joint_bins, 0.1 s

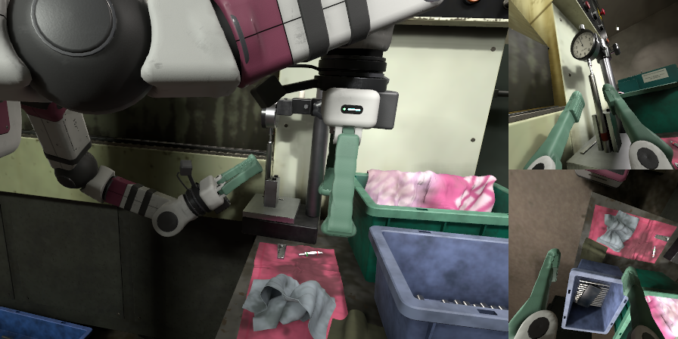R joints 87 -5 32 -164 112 -151, 533 52 196, 0 0 -100, 0 100 0, 100. L joints -18 32 89 -136 -54 -13, 390 397 136, 78 25 57, 29 -96 1, 32. Torso joints 569. Camera 494 -313 328, -13 95 -27, 99 15 5

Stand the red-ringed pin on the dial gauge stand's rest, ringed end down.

128 128 127 128 127 128 255 118 128 137 128 125 126 179 128
